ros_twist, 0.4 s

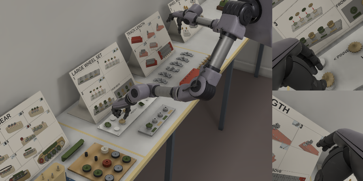R 760 -149 239, 34 -5 -94, 94 -6 34, 96, tips 15 -12 123, 26 105 124, 5 106 125, -16 106 122, -40 102 103. L 409 556 58, 4 1 -100, -94 -33 -4, 20, tips 15 -29 124, 22 -64 125, 5 -63 125, -11 -40 66, -27 -38 60. Base. Camera -899 1566 1274, 64 -54 -54, -64 -77 1

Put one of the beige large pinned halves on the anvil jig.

right_twist: {linear: {x: 0.000, y: 0.000, z: 0.000}, angular: {x: 0.00, y: 0.00, z: 0.00}}
right_gripper: {position: 0.096}
right_thumb: {thumb_x: 0.000, thumb_y: 0.000, thumb_z: 0.000}
right_index: {index_x: 0.000, index_y: 0.000, index_z: 0.000}
right_middle: {middle_x: 0.000, middle_y: 0.000, middle_z: 0.000}
right_ring: {ring_x: 0.000, ring_y: 0.000, ring_z: 0.000}
right_little: {little_x: 0.000, little_y: 0.000, little_z: 0.000}
left_twist: {linear: {x: 0.001, y: 0.001, z: -0.032}, angular: {x: 0.00, y: 0.00, z: 0.00}}
left_gripper: {position: 0.012}
left_thumb: {thumb_x: 0.001, thumb_y: -0.014, thumb_z: -0.004}
left_index: {index_x: -0.001, index_y: 0.008, index_z: -0.002}
left_middle: {middle_x: 0.000, middle_y: 0.007, middle_z: -0.003}
left_ring: {ring_x: 0.001, ring_y: -0.001, ring_z: -0.001}
left_little: {little_x: 0.000, little_y: 0.000, little_z: -0.003}
cmd_vel: {linear: {x: 0.000, y: 0.000}, angular: {z: 0.000}}
